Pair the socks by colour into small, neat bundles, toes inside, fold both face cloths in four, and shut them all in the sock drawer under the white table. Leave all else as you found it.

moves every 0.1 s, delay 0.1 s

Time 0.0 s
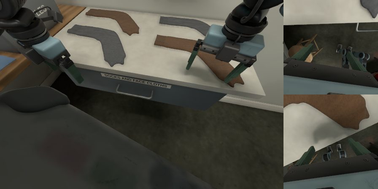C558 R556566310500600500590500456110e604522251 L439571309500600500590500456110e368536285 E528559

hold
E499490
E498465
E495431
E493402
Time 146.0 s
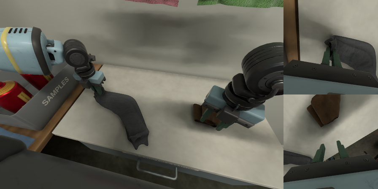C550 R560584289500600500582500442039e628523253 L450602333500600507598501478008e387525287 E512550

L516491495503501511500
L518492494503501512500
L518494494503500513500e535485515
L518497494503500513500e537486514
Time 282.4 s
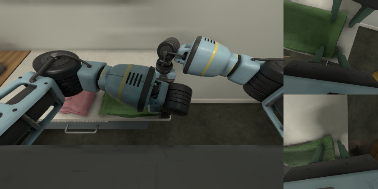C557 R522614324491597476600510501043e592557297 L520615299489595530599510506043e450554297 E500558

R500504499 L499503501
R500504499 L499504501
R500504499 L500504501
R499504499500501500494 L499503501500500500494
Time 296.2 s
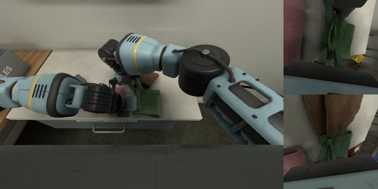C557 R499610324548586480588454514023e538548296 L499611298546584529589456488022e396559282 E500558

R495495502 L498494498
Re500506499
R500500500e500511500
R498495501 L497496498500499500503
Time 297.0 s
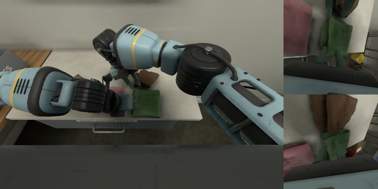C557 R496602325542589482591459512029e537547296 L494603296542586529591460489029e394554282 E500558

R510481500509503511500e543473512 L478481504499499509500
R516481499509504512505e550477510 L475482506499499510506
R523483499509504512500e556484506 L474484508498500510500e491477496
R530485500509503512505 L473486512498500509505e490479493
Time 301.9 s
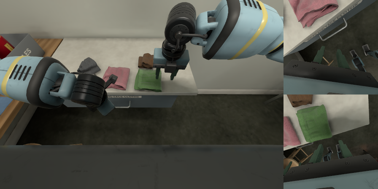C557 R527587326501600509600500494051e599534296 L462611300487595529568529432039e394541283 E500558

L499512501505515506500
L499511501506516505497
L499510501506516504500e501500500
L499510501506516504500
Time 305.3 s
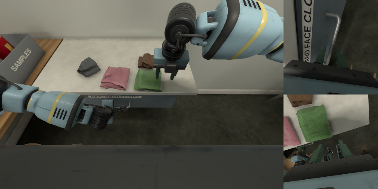C557 R527588326501600509600500494051e599534296 L462644314498582557502557418032e397558283 E500558

hold
L500500500500500500468
hold
hold
hold
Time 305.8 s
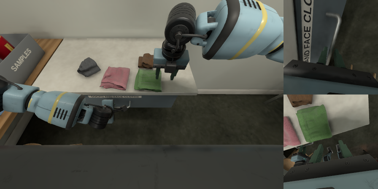C557 R527588326501600509600500494051e599534296 L462645314499582557502557418015e397558283 E500558

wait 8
L500500498
L500500496
L500500492
L500500488
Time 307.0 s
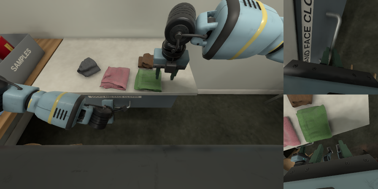C557 R527588326501600509600500494051e599534296 L462644314499582558502558418012e397558282 E500558

L500500483497501500500
L500500478495501500500
L500501476494500500500
L500501476493500500500
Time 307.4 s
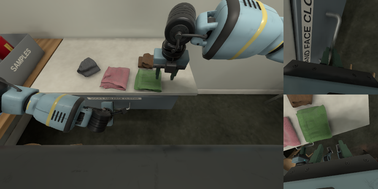C558 R527588326501600509600500494051e599534296 L462644310499582557502557418012e397559282 E500558

L500501477493500501500
L500501477493500500500e500496501
L500501477491500500500e500495501
L500502477490501500500
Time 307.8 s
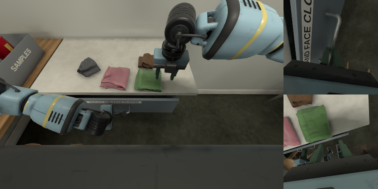C558 R527588326501600509600500494051e599534296 L462644304499586551502551414012e396559281 E500558

L501502476490501500500
L501502476489500500500
L501502476489500500500
L501503477489501500500
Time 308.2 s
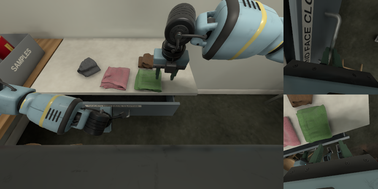C557 R527588326501600509600500494051e599534296 L462644298499591542502542409012e395557282 E500558

L501503478490501500500
L501503480491500500500
L501504482492500500500
L501504485
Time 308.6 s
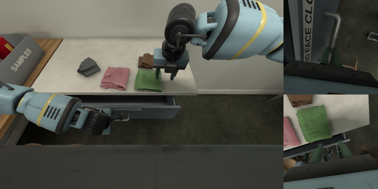C557 R527588326501600509600500494051e599534296 L462644294498594534502534406012e395557281 E500558

L501504487495501499500
hold
hold
L501504488495501499500
L501504485494501499500
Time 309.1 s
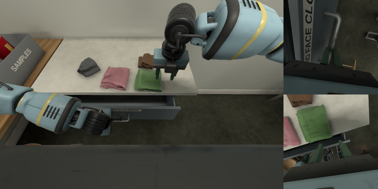C557 R527588326501600509600500494051e599534296 L462644293499595533502533406012e395556281 E500558

L501504481492500499500
L501504479491500500500e502498502
L502504476490501500500
L502505474489501499500
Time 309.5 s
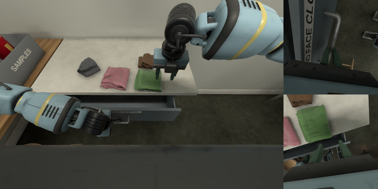C557 R527588326501600509600500494051e599534296 L462644290499596528502528404012e395556281 E500558

L502505473489500499500
L502505473489500499500
L502505473488501499500
L502505473488501499500
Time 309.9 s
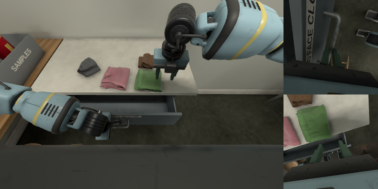C557 R527588326501600509600500494051e599534296 L463644283499598519502519402012e395555281 E500558

L502506473489500499500
L502506473489500499500
L502506473490500499500e502504500
L502506474491500499500e502504500
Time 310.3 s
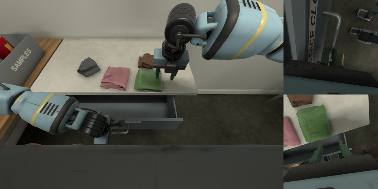C557 R527588326501600509600500494051e599534296 L463644276499600508502508400012e394556281 E500558

L503506473491500499500e501506500
L503506473492500499500e500508499
L503506473492500498500e501507499
L503506473491500498500e500507498
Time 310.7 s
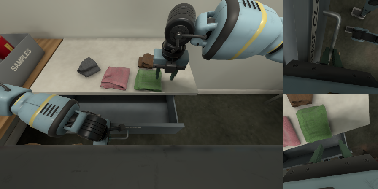C557 R527588326501600509600500494051e599534296 L463644270498600502502502400012e395556281 E500558

L503506473491500499500
L503506474493500499500
L503506474494500498500
L503506473493500498500
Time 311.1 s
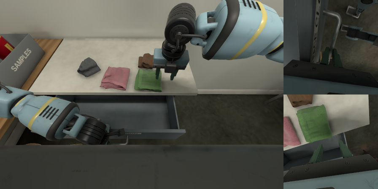C557 R527588326501600509600500494051e599534296 L463644263499600496502496400012e395558281 E500558

L503506475
L503506478494500499500
L503506482
L503506485
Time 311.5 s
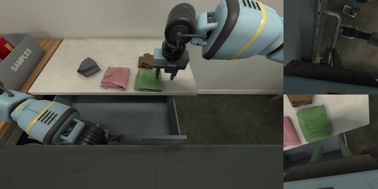C557 R527588326501600509600500494051e599534296 L463644257499600492502492400012e395560280 E500558

L503506487496500498500
L503506489
hold
hold
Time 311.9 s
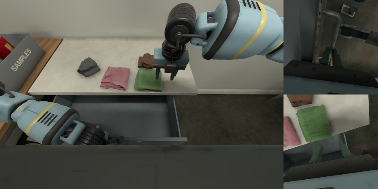C557 R527588326501600509600500494051e599534296 L463644255499600490502490400012e395560280 E500558

L502504494
L501502496497500498510
L500500498
L500498499498500499515
L500497501
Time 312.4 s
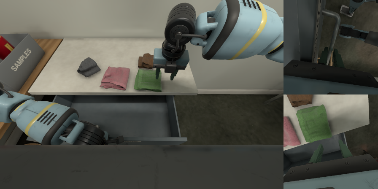C557 R527588326501600509600500494051e599534296 L463644254500599489502489401022e394560280 E500558

L500498500
L500498500
L500496500
R500501501 L500493499498500500500
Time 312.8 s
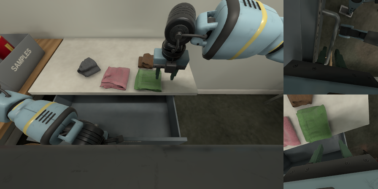C557 R527588326501600509600500494051e599534296 L463643255500599488502488401027e393559280 E500558

R500501502 L501489499496500500500
R499502503 L501482498494500500500e498485503
R499503505 L500477497492499500500e496481502
R500504506 L499474497488496499500e492481497
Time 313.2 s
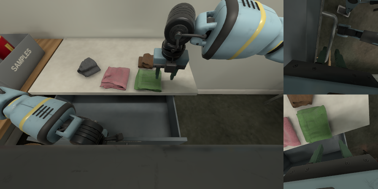C557 R526588326501600509600500494051e599534296 L463638254500598483502483402027e393555280 E500558

R501504507 L499472498485494499503e489481495
R501504508 L499471500487491500500e489482494
R501505508 L498470502490488502503e489483493
R500506508 L496469507493485504500e488481492
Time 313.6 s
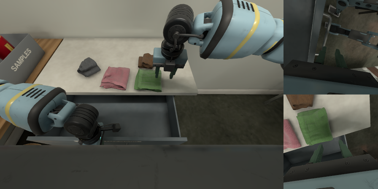C557 R527590329501600509600500494051e598535297 L462626253503594465510465407030e388547278 E500558

R500507508 L494471512496484505500
R500506507500500501500 L493475515499483504500
R500506507500499502500 L493479517502483504504
R500506507500499503500 L493483519505484504500
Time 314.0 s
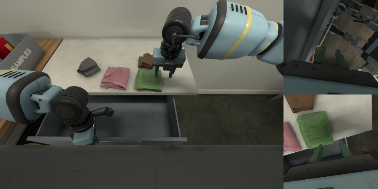C557 R527592333500600509600500494051e597537297 L460613258507592460534461415033e383539274 E500558

R500507507500499503500 L493485521506484503500
R500507507500499503500 L492486523506484503500
R500507507500500503500 L491487526507483504503
R501507507500499503500 L491488528507483504500e493487491
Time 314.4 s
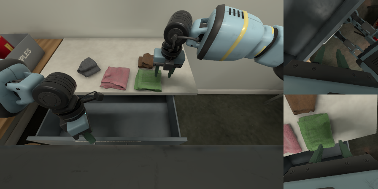C557 R527595336496600509600505496051e597539297 L456606267511595470556469423037e377534268 E500558

R501507506500499503500 L492488529507484503500
R501507506500499503500 L492489531506484503500
R500507506499499503500 L491490532506484503503
R500508506499499503500 L491491532507484503500
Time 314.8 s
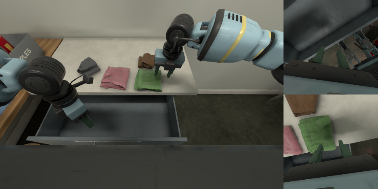C557 R527598339491599508600509497051e598542296 L452601280511598482575480437040e375530264 E500558

R500508505500500503500 L491492532507483504500
R501508504500500502500 L492493532506484504500e502493502
R501508504500499502500 L493493533507484504503e506491505
R500509504500499502500 L493493534507484504500
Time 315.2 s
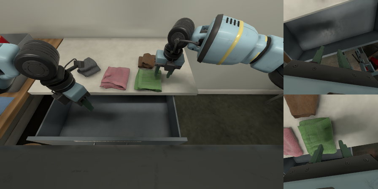C557 R527601341487599507599513498051e599544296 L448598294509599494589490456043e375528264 E500558

R500510503 L493494535507485504500
R500510503500500501500 L493494536507485505500
R500510503500500502500 L493495536507485505500
R500509502 L494496534506487504500e512493511
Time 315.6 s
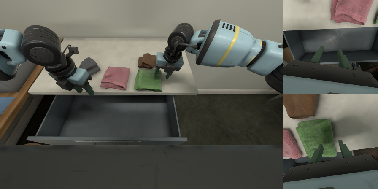C557 R527606342485599507599515499051e599547296 L445595309502600506598499478046e378525267 E500558

R500507501 L495497529505489503503
R500506501501500501500 L497497521504491503500
R500504501 L498499513503494502500
L499500507
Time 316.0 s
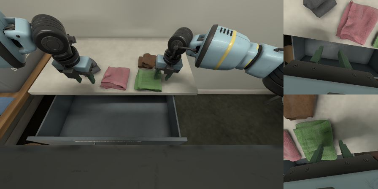C557 R527609343483598508599517499051e599549295 L442594322495599513600506496049e383523272 E500558

hold
hold
hold
hold
hold
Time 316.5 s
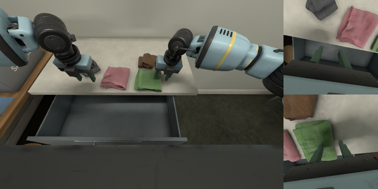C557 R527609343483598508598517499051e599549295 L442593323494599514600507498049e383523272 E500558

R500503501
R500506501499500500500
R500508502
R500508502
R500507501
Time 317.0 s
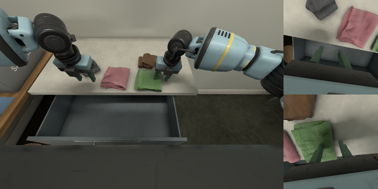C557 R527611344483598507598517498051e598550296 L442594323494599514600507498049e383523272 E500558

R500506501
R500504502
hold
hold
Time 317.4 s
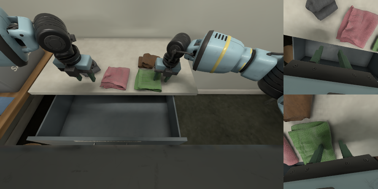C557 R527614344483598507598517499051e598551296 L442593323494599514600507498049e383523272 E500558

hold
R501501500
R500502500
R500503500
R500504500
hold
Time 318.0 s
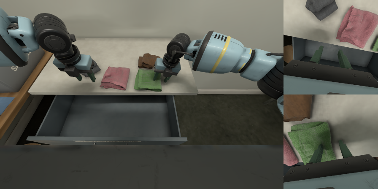C557 R527614345483598507598518499051e598552296 L442594323494599514600507498049e383523272 E500558

R500503500
hold
R500503500
R499503500500500500493
R497503501
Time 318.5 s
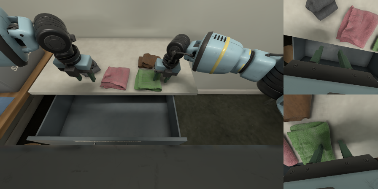C557 R527615345482598507598518499051e598552296 L442594323494599514600507498049e383523272 E500558

R496503500500500501489
R496503500500500503500
R497503500500500504492
R496503500500499504500
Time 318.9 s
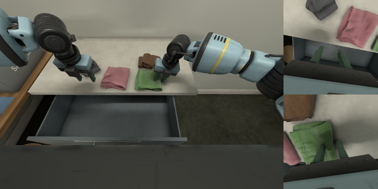C557 R525615345478597507598522499031e598553295 L442594323494599514600507498049e383523272 E500558

R496503500500499505492
R495503500500500507500
R496503500500500507490
R496503499500499508490
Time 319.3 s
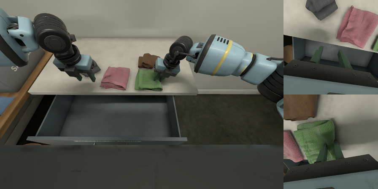C557 R523615345470595507595531499017e600555294 L442594323494599514600507498049e383523272 E500558

R497503500500499507492
R498503500
hold
R499504500
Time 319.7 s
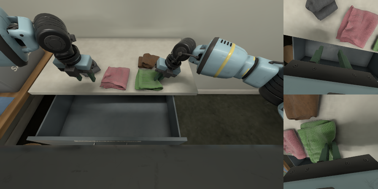C557 R522614345463592507593538500012e602557293 L442593323494599514600507498049e383523272 E500558

R499505499500500500494
R499504499
L500500501
hold
hold
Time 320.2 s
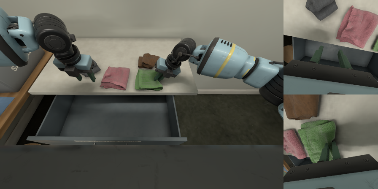C557 R522614345462592508593538500011e602557293 L442593324494599514600507498049e383523272 E500558

hold
hold
R499505500
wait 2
R499501499499500498500 L499500501
R498496499499500496500 L497500502
R497490499499500494500 L495500503
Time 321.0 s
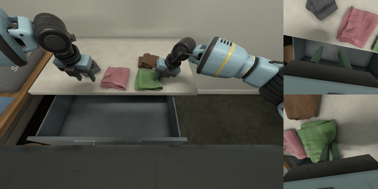C557 R522614345464593507593536500010e602557293 L442593324494599514600507498049e383523272 E500558

R495484498498500493500 L493500504
R492478498498500492500 L491499505
R490475499498500492500 L489499505
R488474499499499492500 L487498506
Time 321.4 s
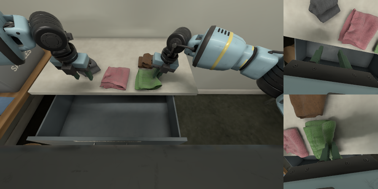C557 R519606344474596505597526499009e597551296 L438593325494599514600507498049e382524271 E500558

R486474498499499492500 L486498507
R484476497498499492500 L486498507
R484477497498499492500 L486498507
R483476496499499493500 L485498507
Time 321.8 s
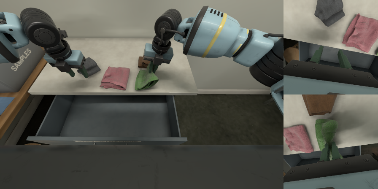C557 R513595343485599503599515500009e588543300 L432592328494599514600507498049e380524269 E500558

R481475494499499494500 L483498508
R480476492499499494500 L483498508e496498495
R480478491498499494500 L485498507
R481484489498498494500 L488498506
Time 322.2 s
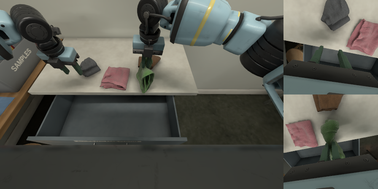C557 R505585340495600501600505501009e577536302 L425591332494599514600507498049e378525267 E500558

R481490488499498495500 L490500505
R481495486499499497500 L493500503
R482498484 L496500502
R482501481 L497500502
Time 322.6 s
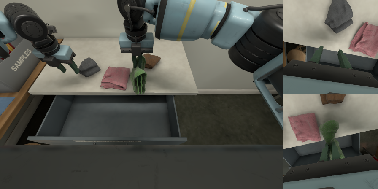C557 R497581334501600499600499503009e567532302 L421591333494599514600507498049e377525266 E500558

R482501478 L498500502
R482502475 L498500501
R483502474 L498500501
R483502472 L498500501
